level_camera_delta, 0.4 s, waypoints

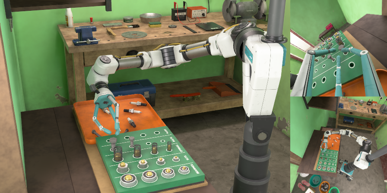R -120 721 1278, 29 40 -87, -52 83 21, 23, tips 0 -17 199, 15 9 199, -16 9 199. Base. Camera 825, 0 41 91, 100 1 0

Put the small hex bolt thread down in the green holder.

R508501534514474551497t500501500i500499501m502499501 B500500500
